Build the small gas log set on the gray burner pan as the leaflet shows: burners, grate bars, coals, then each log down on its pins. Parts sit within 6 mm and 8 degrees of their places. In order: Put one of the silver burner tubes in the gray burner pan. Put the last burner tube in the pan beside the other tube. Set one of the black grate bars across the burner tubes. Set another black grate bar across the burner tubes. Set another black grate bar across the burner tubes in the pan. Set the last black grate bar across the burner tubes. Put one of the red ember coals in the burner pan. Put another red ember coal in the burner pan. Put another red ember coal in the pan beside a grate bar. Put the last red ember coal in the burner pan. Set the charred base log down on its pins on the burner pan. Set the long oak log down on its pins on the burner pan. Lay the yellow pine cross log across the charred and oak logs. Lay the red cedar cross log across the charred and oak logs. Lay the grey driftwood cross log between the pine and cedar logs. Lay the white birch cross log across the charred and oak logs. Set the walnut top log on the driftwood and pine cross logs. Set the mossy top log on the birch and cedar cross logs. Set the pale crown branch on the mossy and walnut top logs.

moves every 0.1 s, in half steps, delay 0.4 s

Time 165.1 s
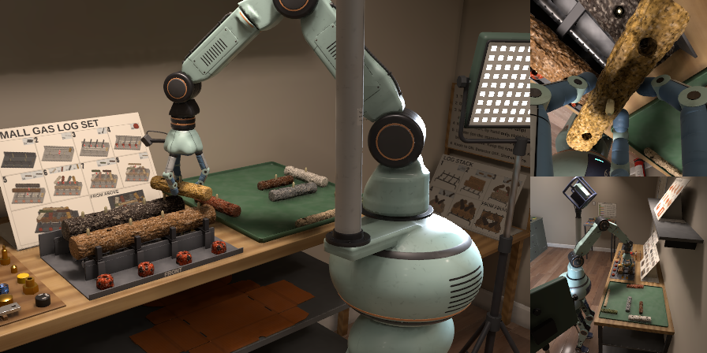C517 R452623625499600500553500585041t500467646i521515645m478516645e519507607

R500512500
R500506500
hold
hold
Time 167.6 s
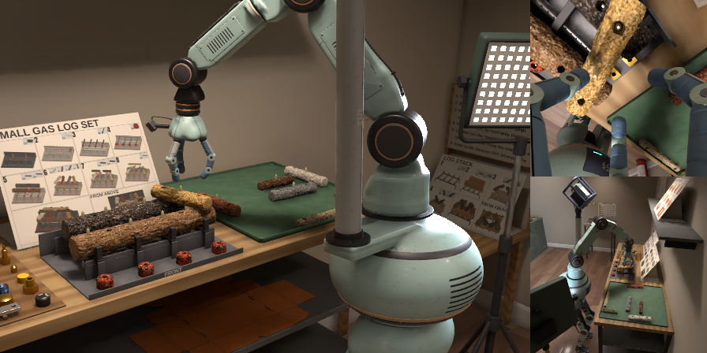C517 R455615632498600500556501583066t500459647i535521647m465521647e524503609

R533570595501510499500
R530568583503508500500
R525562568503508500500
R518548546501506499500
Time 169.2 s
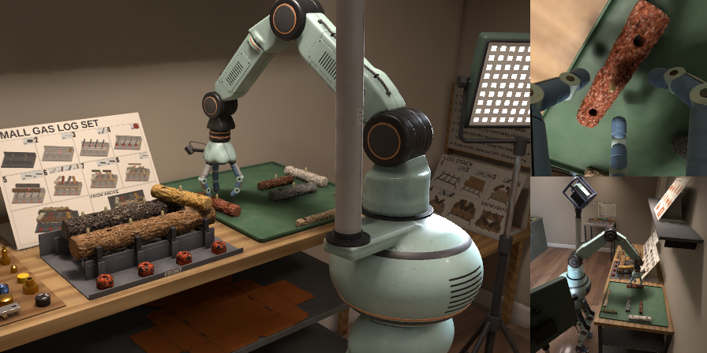C517 R472644677500600500570500572066t500459647i535521647m465521647e520521636

R500512500
R500504500
hold
hold
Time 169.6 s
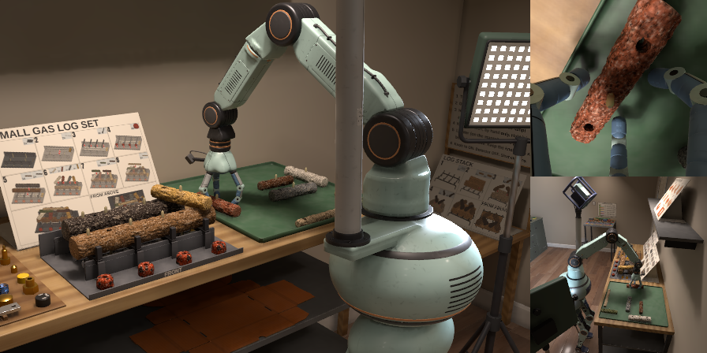C517 R472650677500600501570499571066t500459647i535521647m465521647e518525638

Rt500512500i489493500m511493500
hold
Rt500512500i489493500m511493500
Rt500500499i499499499m501499499
Rt500503497i497497497m503496497
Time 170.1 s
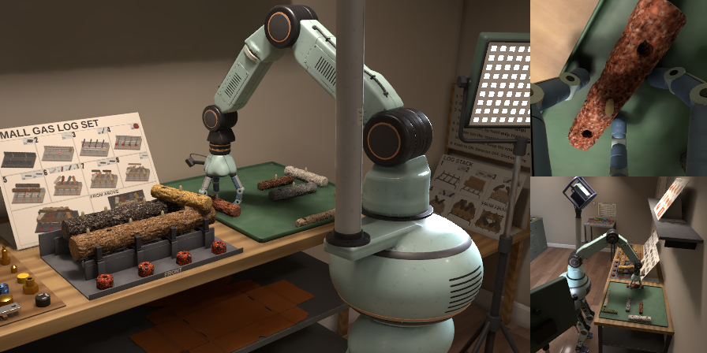C517 R472652677500600501570499571066t500459647i535521647m465521647e517526638

Rt500507496i494494495m507494495
R500492500i494495497m506494497
R500476500t500511498i494494498m507494498
R495452493m505494499
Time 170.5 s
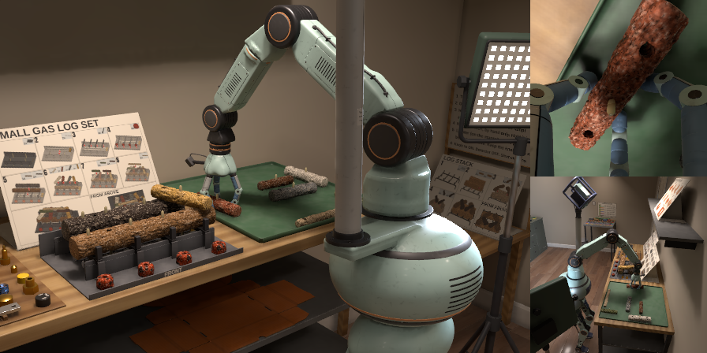C517 R472652677500600501570499571049t500466647i527517647m473517647e517526638

R489426482t500509498i493494498m507494498
R477412466
R463408445
R453412427
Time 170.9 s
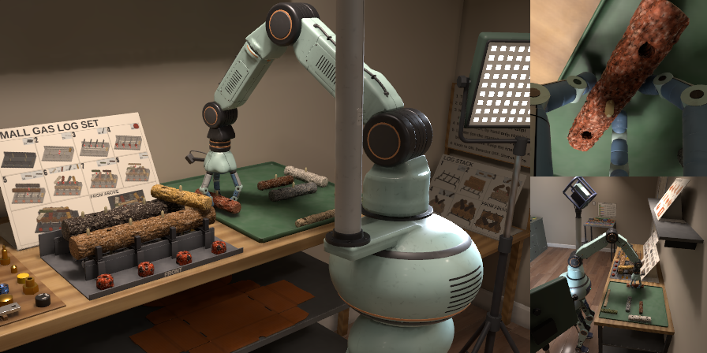C517 R472648677500600501570499571044t500467646i524515645m476516645e518524637

R446424416
R442436412
R439446407
R434452403
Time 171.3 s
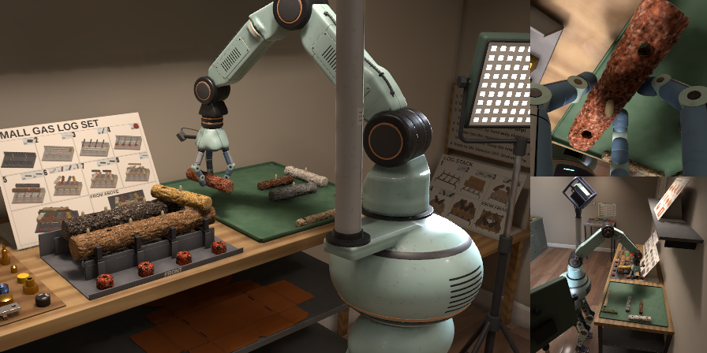C517 R466629667500600501570499571042t500467647i522515645m478515645e521514629

R434460400
R431470397
R431476394
R431486394
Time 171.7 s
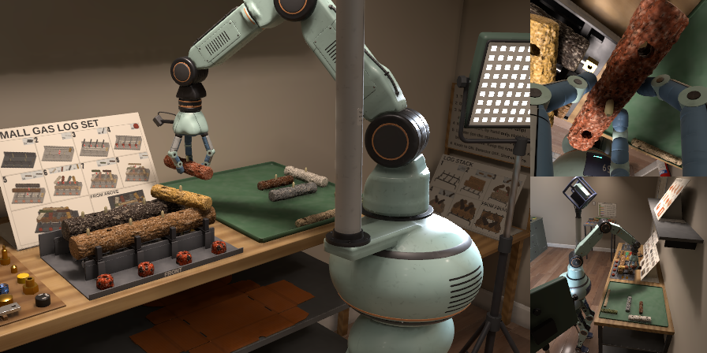C517 R453616647500600501570499571042t500467647i522515645m478515645e521509617

R431494394
R431508397
R436522404
R445538418
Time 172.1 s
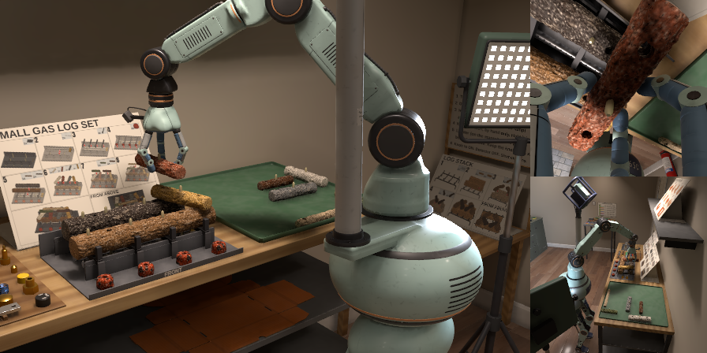C517 R438609625501600501570499571042t500467647i522515645m478515645e515510607

R462550441499502501500
R477548466
R491536486
R498522496
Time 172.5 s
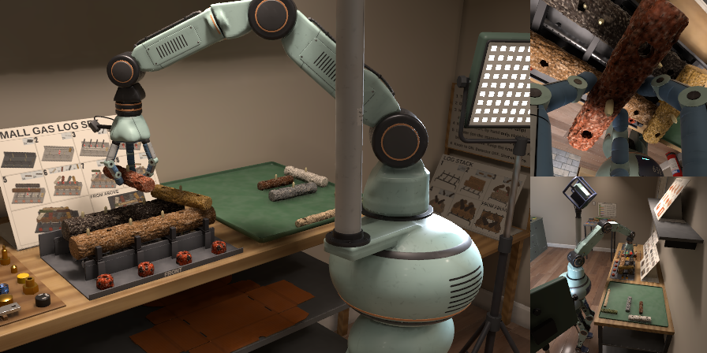C517 R425611605501600501570499571042t500467647i521515645m478515645e505517598

R500510500
hold
R501500501
hold
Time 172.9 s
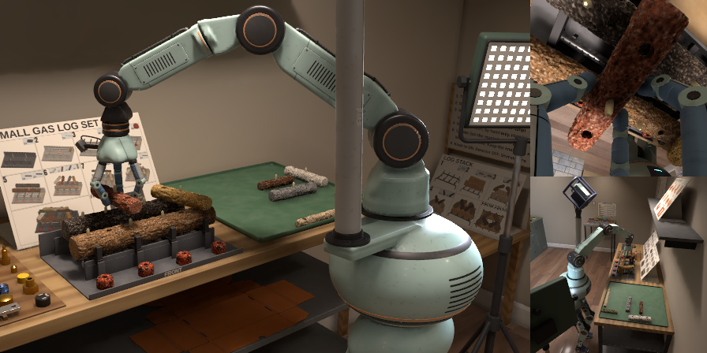C517 R419621596500600501571499570041t500467647i521515645m478515645e499525594

hold
R503500500497498503500
R503504500496498504500
R503510500
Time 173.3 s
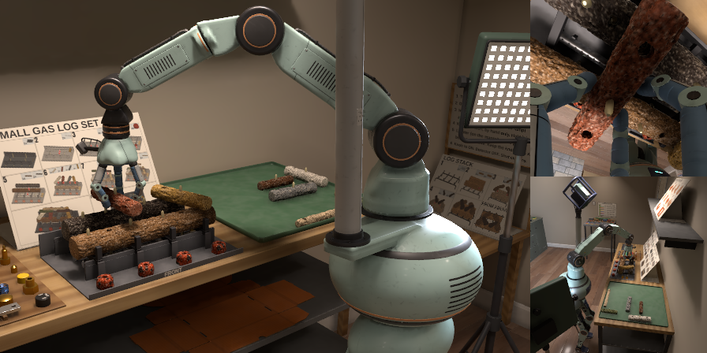C517 R419622596500600500571500570041t500467647i521515645m478515645e499525594

R503516500499500501500
R501522499
R500524500
R500522500
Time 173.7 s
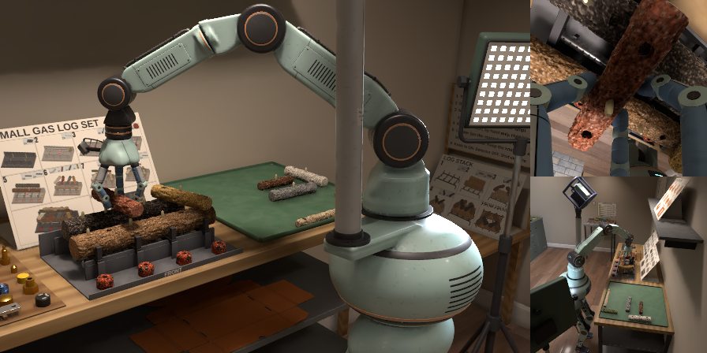C517 R420623596498600499570502571041t500467647i521515645m478515645e500524594

R500516500
hold
R500500500
hold
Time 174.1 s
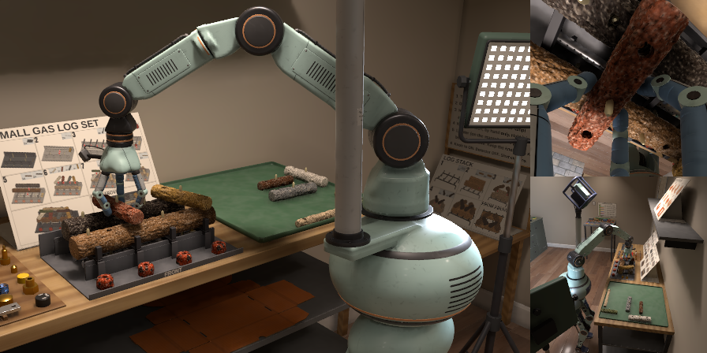C517 R420627596498600498570503571041t500467647i521515645m478515645e499525595

hold
R500500500t500507498i497495498m503496498
Rt500502499i499498499m501499499
Rt500499500i501501500m499501500
Rt500497500i503502500m497502500
Rt500495500i505503500m495502500
Rt500491500i512505501m488505501
Rt500495500i511504501m489504501
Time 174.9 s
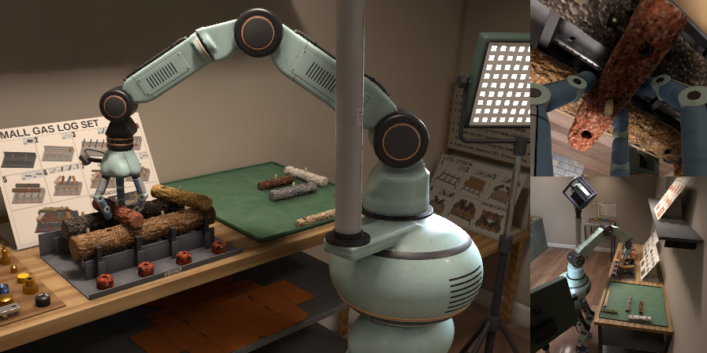C517 R420629596498600498570503571042t500466647i521515645m478515645e498526595

Rt500498500i508502501
Rt500501500m496501501
R500498500i502500501
R500492500
R500480500
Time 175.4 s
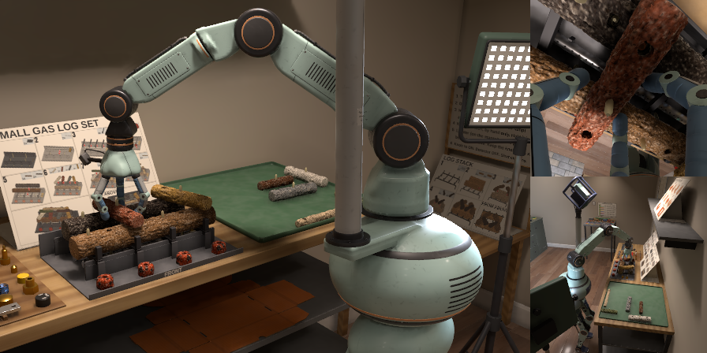C517 R420629596498600498570503571061t500458647i531520646m469520646e498526595

R500466500
R500448500
R503436503499502499500
R518444519499508499500
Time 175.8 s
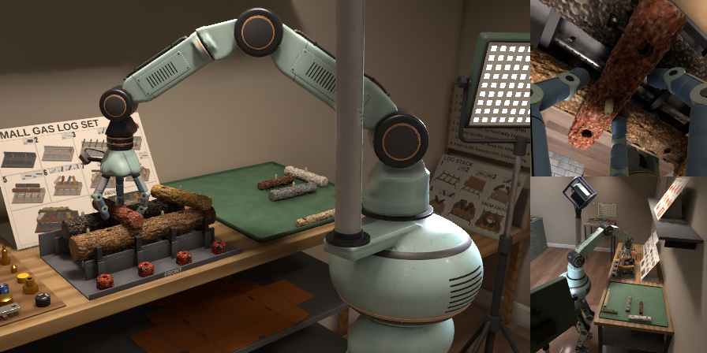C517 R420629596498600498570503571066t500459647i535520646m465521647e498526595

R537464539499516499500
R561480564499528499500
R578490581497536497500
R589498592497540497500
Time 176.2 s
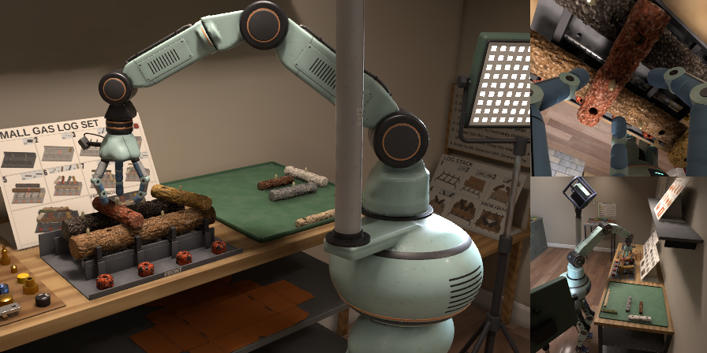C517 R420618596498600498571503571066t500459647i535521647m465521647e501522595

R592504595497542497500
R591510593497542497500
R589512592498540496500
R589514592498540496500
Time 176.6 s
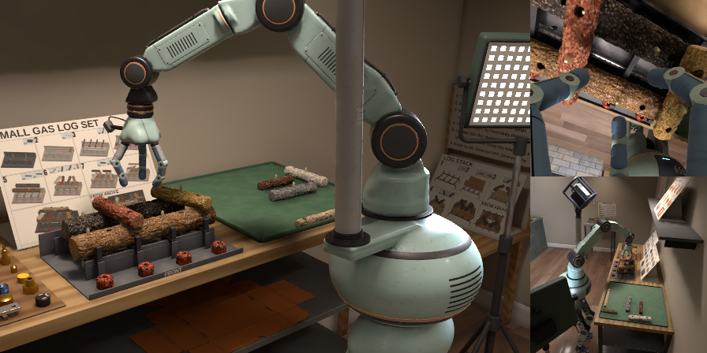C517 R432612609498600497583504556066t500459647i535520647m465521647e511512601

R589516592498542496500
R588518591498542496500
R589520592498542496500
R589522592498540496500
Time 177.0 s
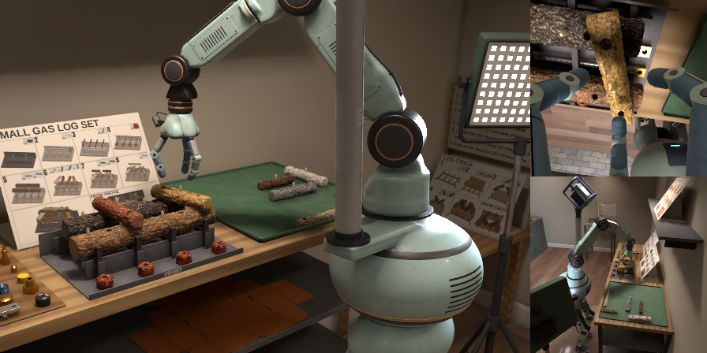C517 R450614627498600495595504531066t500459647i535521647m465521647e523505609

R591524593498540496500
R589524592500540494500
R589526592498542493500
R587528589497540494500
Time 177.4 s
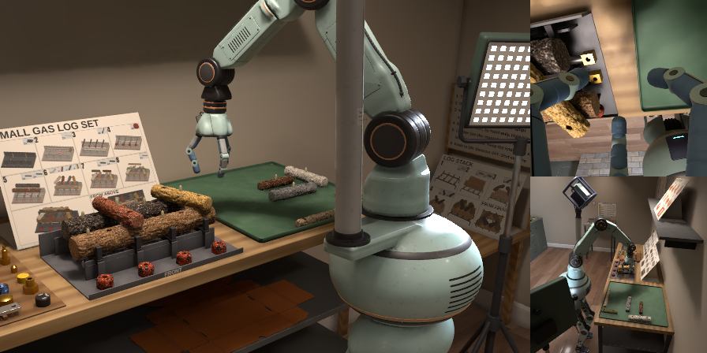C517 R469618647498600493600502500066t500459647i535521647m465521647e531502618

R589530592498540496500
R585532591500540494500
R585536591500540494500
R582540585500538494500
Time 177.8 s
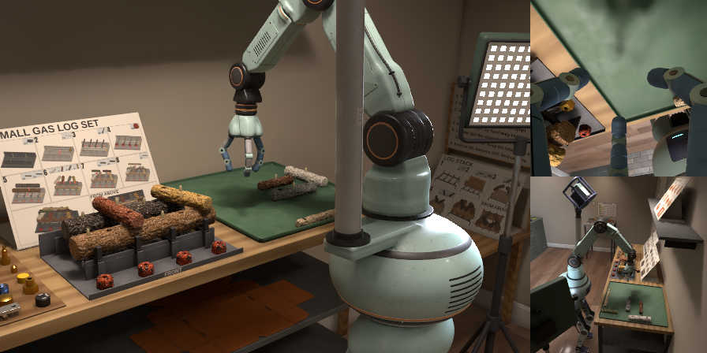C517 R492623669499600491594498465066t500459647i535520647m465521647e537503628

R576540580500534494500
R564540569500528494500
R549540553501522496500
R530534533501514499500
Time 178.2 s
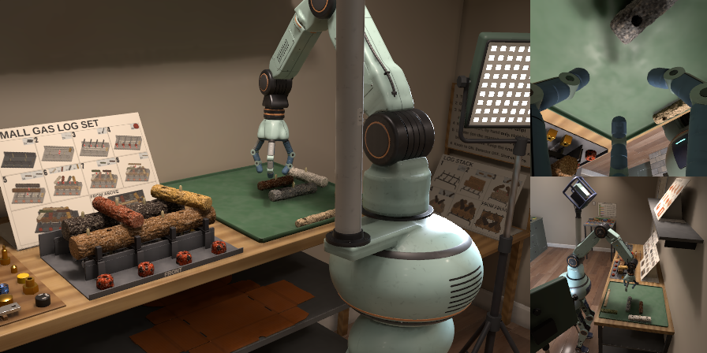C517 R509630687499599490581495441066t500459647i535520647m465521647e543509641

R515526516501508499500
R506514505
hold
hold
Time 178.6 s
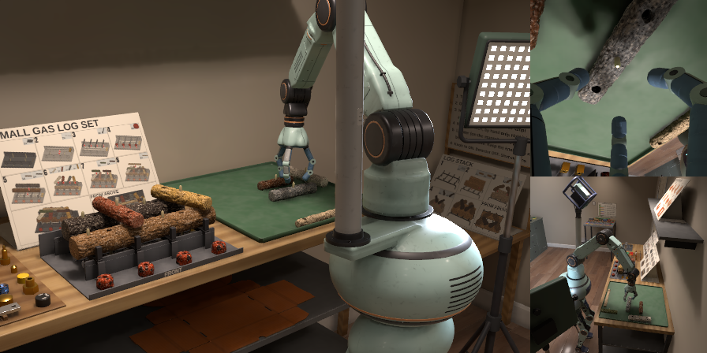C517 R524638703499599489564492424066t500459647i535520647m465521647e547517652

hold
hold
R499510499
R499520499
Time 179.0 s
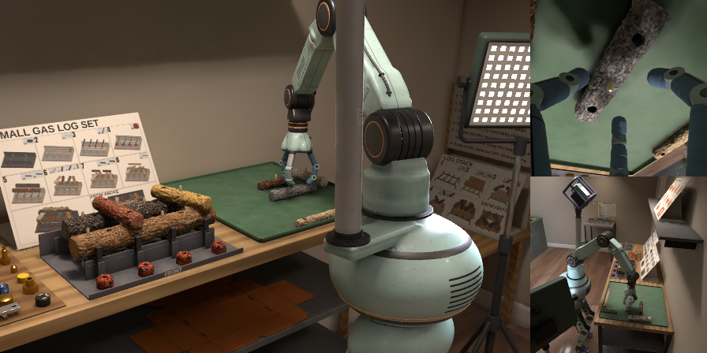C517 R528643706500599489560491421066t500459647i535520647m465521647e548520655

R499528499
R500532500500502500500
R500530500
R500524500
R500512500
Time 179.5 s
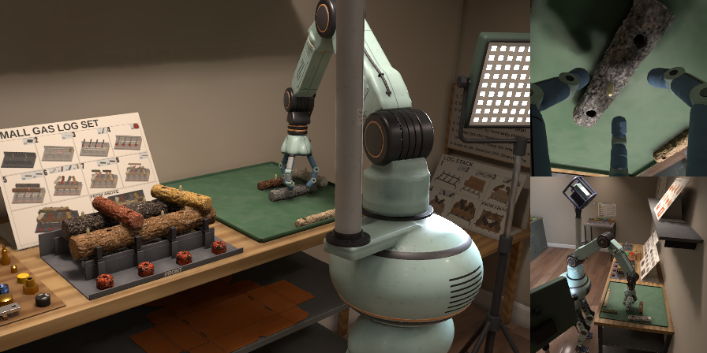C517 R527645706500599489560491421066t500459647i535520647m465521647e547521655

R500504500
hold
hold
Rt500512500i490494500m510494500
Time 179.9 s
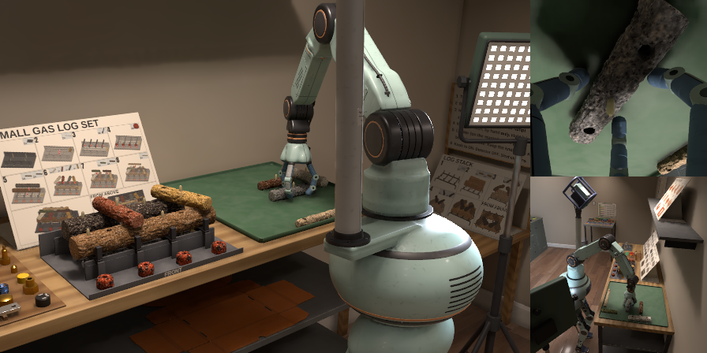C517 R527652706500599489559491420066t500459647i535520647m465521647e546524658

hold
Rt500512500i489494500m510493500
Rt500502499i497498499m502498499
Rt500505497i495496497m505495497
Rt500509497i492493496m509493496
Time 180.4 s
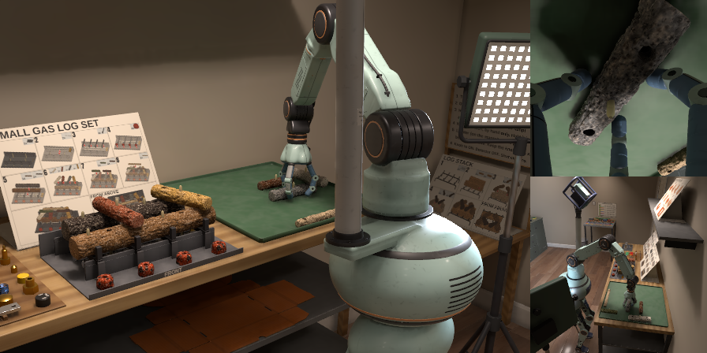C517 R527652706500599489559491420062t500461647i534520647m466520647e546525658

R500492500t500510497
R499476499i492494497m509493497
R491456489500494500500t500510497m507494497
R475436474500486500500
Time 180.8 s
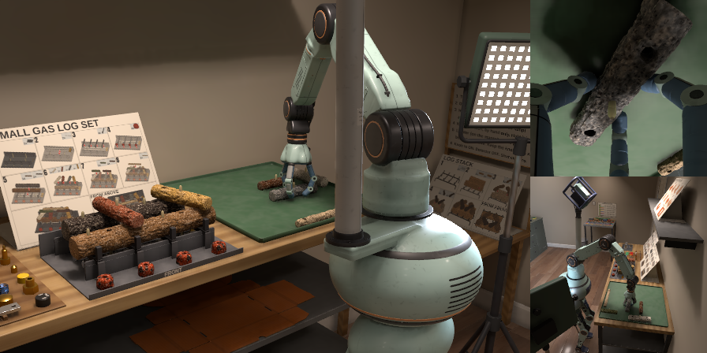C517 R527652706500599489559491420047t500467646i526516646m474516646e546525658

R454428453500478500500
R437428435501470501500
R428434421501464501500
R424444417501464501500
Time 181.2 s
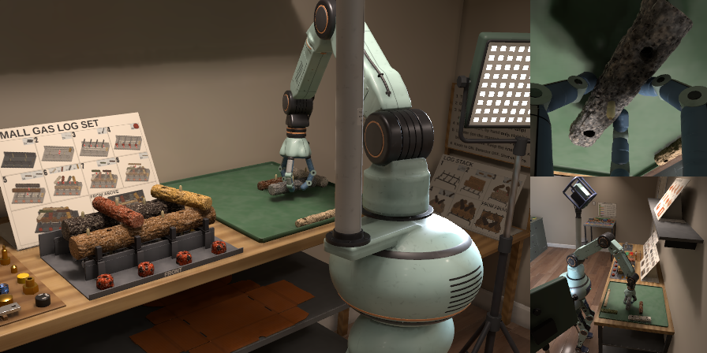C517 R527647705500599489561491421042t500467647i522516645m478516645e547521656

R419450413501462501500
R421454415500460500500
R421458415500460500500
R416464414499460501500
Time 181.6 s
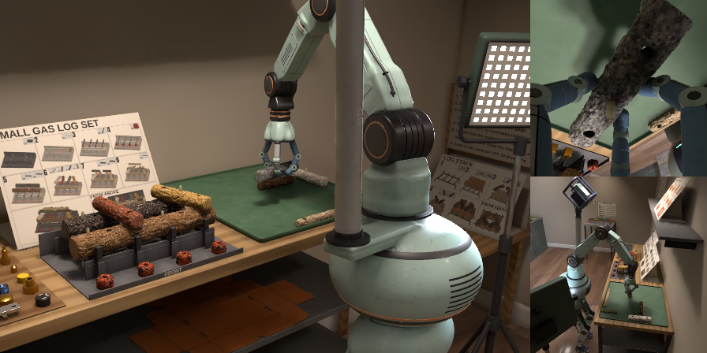C517 R512630690502600491578493438041t500467647i521516645m479516645e543510642

R416466411499460501500i496494498m504493498
R415468409500460500500
R416474411500458500500
R413478411497458500500
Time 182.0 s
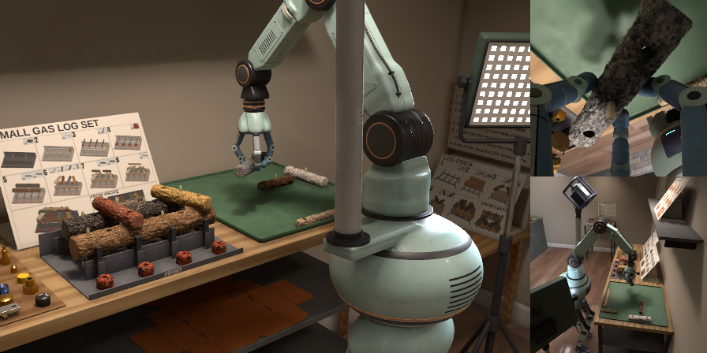C517 R495621671504600493593494464041t500467647i521516645m479516645e539503628

R415480412497460500500
R412484409497458500500
R413490408499458499500
R412496407499458499500
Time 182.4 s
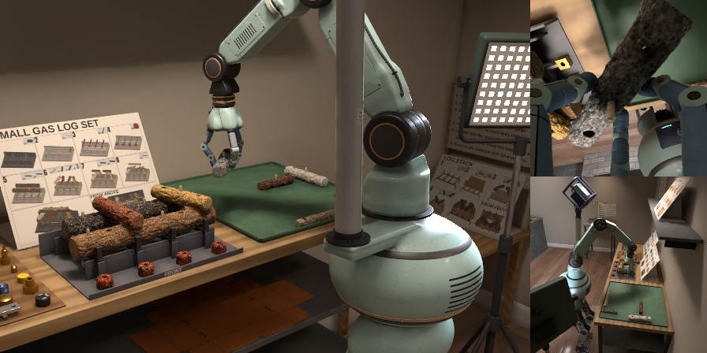C517 R476614651507600496600493494041t500467647i521516645m479515645e533501618

R415504409497458500500
R418516415497462500500
R430528426497468500500
R449538446497476500500
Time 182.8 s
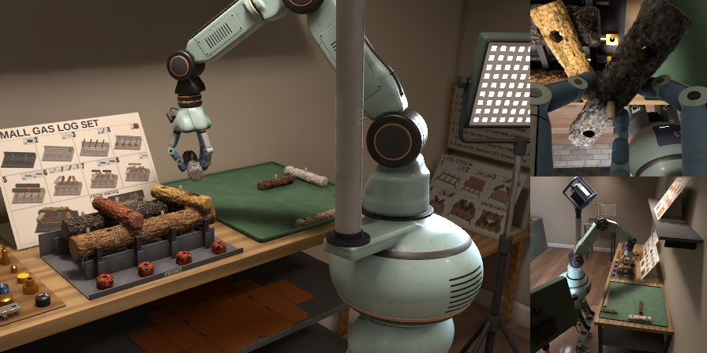C517 R460611634509600497597492522041t500467647i521516645m479515645e524504610

R469540466497484500500
R487534485500492500500
R496522496
R500510500
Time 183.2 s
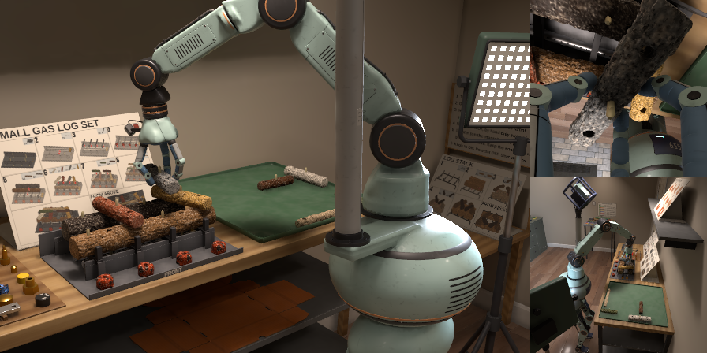C517 R442614615511599499587491549041t500467647i521515645m479515645e511512603

R500502500499500501500
hold
hold
R501500501497500506500
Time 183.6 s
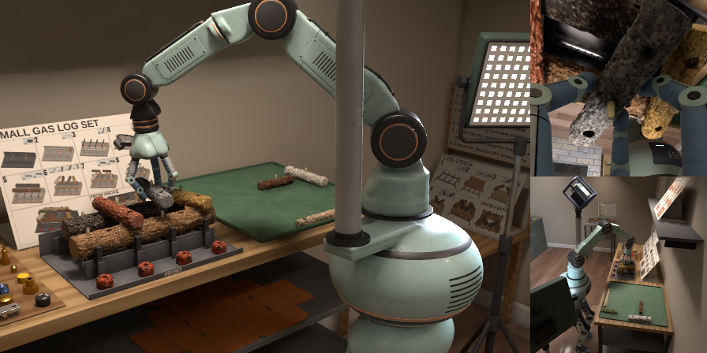C517 R438622611512599499583491555041t500467647i521515645m479515645e506518601

R501502501495500512500
R501510501496500510500
R500518500497500506500
R500524500
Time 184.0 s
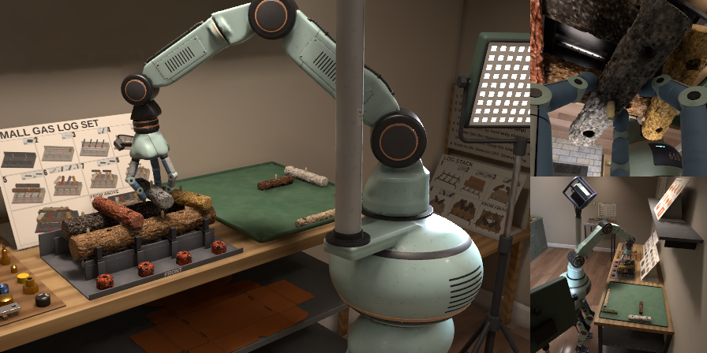C517 R438622610511599498583492556041t500467647i521515645m479515645e506518601

R500526500
R500522500
R500516500
R500508500
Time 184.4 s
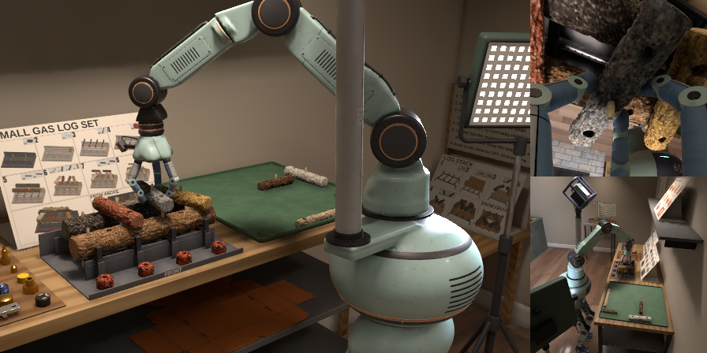C517 R438625610505600496583499556041t500467647i521515645m479515645e508516602

hold
hold
Rt500508498i497496499m503496499
Rt500503500i499499500m501499500
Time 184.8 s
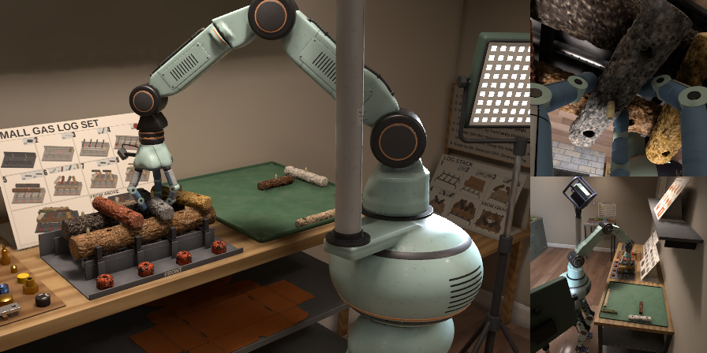C517 R438629611505600496583498556041t500467647i521516645m479515645e506518603

Rt500499500i501501500m499500500
Rt500497500i503501500m497501500
Rt500495499i505502500m495502500
Rt500491499i513505501m487505501
Rt500495500i511504501m488504501
hold
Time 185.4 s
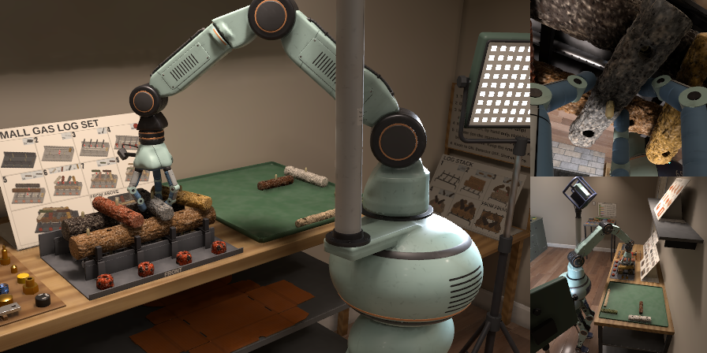C517 R438629611505600496583499556043t500466647i521516645m479516645e506518603

Ri504501501m496501501
R500498500t500501500i502500501
R500494500
R500482500
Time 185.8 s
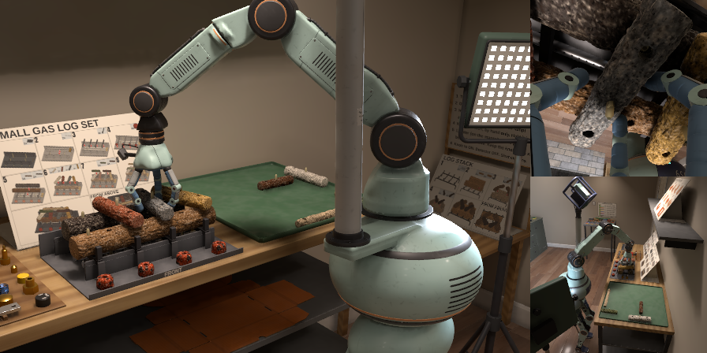C517 R438629611505600496583499556063t500458646i532520646m467520646e506518603

R500468500
R500450500
R500438503
R512446516
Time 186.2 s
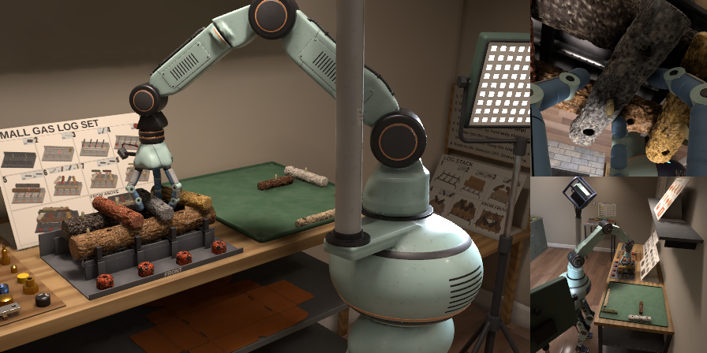C517 R438628611505600496583498556066t500459647i535521647m465521647e506518603

R527462535501498499500
R546476563
R559486583503498497500
R568496594501496496500
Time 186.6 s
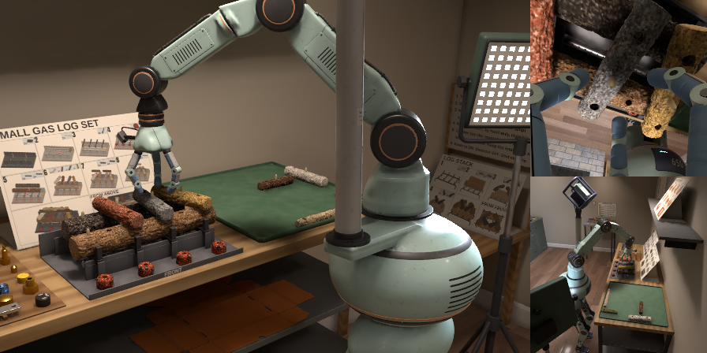C517 R438617611504600496583499556066t500459647i535521647m465521647e510514602

R571502597501496496500
R571504597503498497500
R571506597503498497500
R573510598503496497500
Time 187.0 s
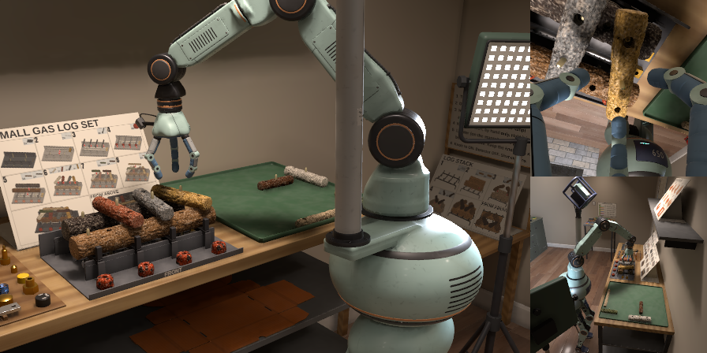C517 R449612626506600497582497557066t500459647i535521647m465521647e517508607

R574512600503496497500
R573514598504496496500
R571514600504496496500
R571516600503496497500
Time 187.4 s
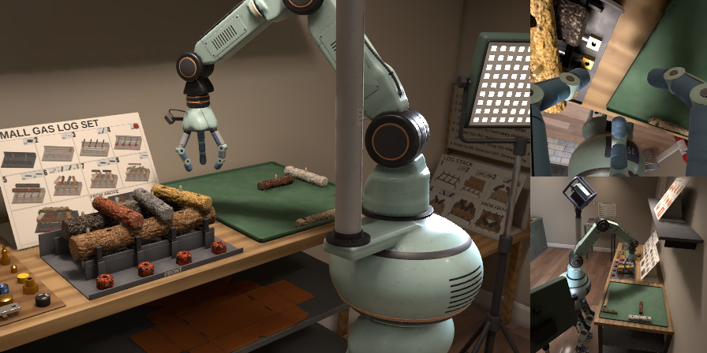C517 R465614648507600498581495559066t500459647i535521647m465521647e525505615

R574516600503496497500
R574518600
R570520598503498497500
R570520598504496496500
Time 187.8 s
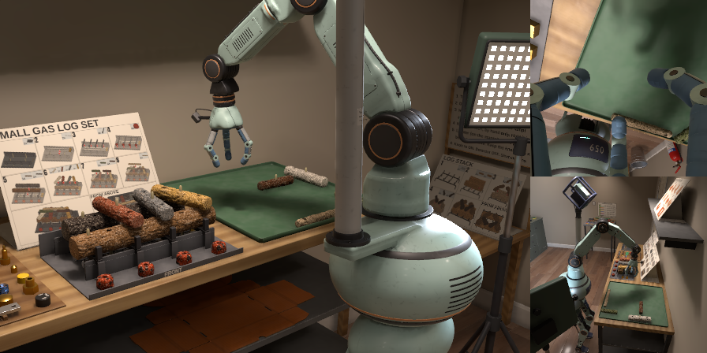C517 R479616667510600500579492561066t500459647i535521647m465521647e530505623

R571522597504496496500
R571524597503496497500
R569524597504496498500
R570526599506496497500
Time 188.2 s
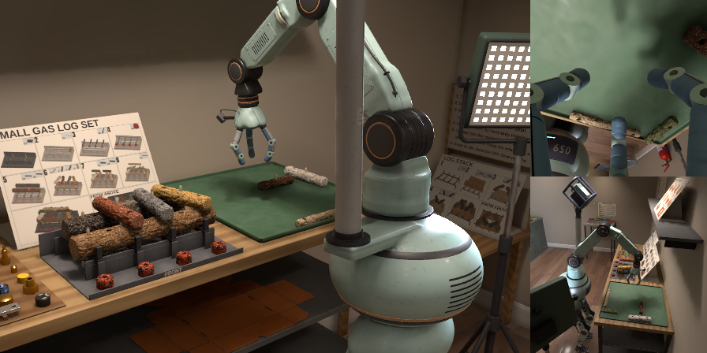C517 R497621691512599501577490563066t500459647i535521647m465521647e535508634

R570526596
R570528596503498497500
R568532594503496497500
R564536590503496497500
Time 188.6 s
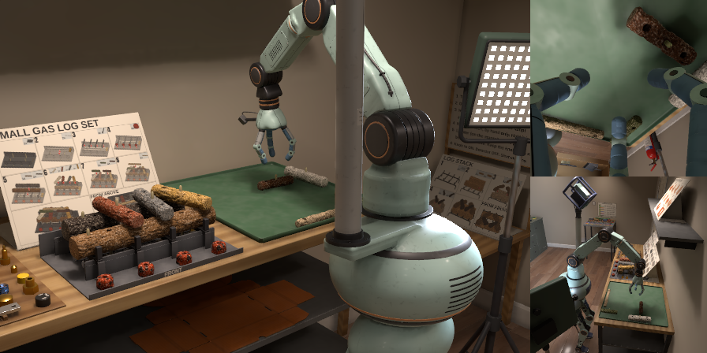C517 R513626713513599503575488565066t500459647i535521647m465521647e539515646

R562538586503498497500
R550536570503498497500
R540536555
R523530534504498498500
